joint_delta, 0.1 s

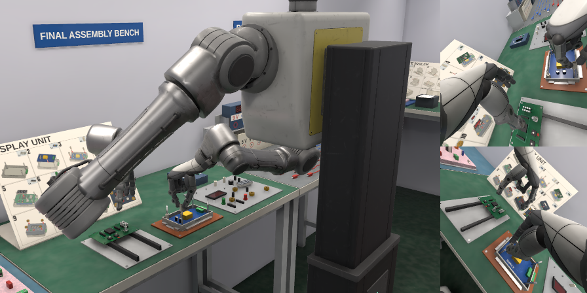R joints 21 15 -78 120 -13 -91 66, 387 71 890, 5 2 -100, 94 34 5, 0, tips 17 40 134, 17 61 135, 7 48 68, -11 46 60. L joints 18 50 -43 125 41 -60 11, 505 180 909, 0 0 -100, -65 76 0, 87, tips 10 1 134, 26 -102 135, 7 -102 136, -11 -43 71. Torso joints 845. Base. Camera -497 898 1418, 64 -72 -28, -75 -66 0

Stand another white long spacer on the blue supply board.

R499503501503501501499500t500508498i501493498m500500500r500499501 L500500500500500500500499t500500500i500500500m500500500r500499500 B500500500
